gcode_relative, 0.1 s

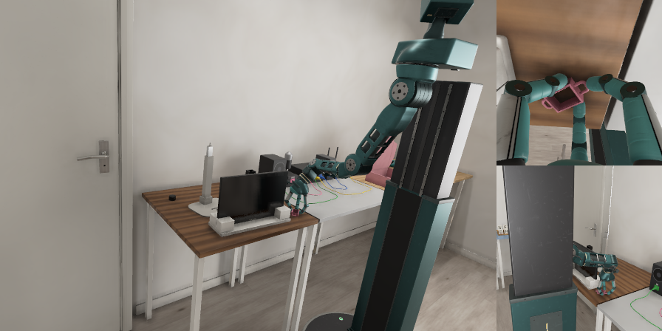R 146 -424 800, 0 -1 -100, -97 26 0, 33, tips 0 -27 152, 17 10 150, -24 14 152. Base. Camera 1072 710 1408, -46 -84 -27, -89 45 11

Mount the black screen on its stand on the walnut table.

G91 G1 X0.1 Y0.0 Z10.9 A0.0 B0.0 C0.0 S18.3
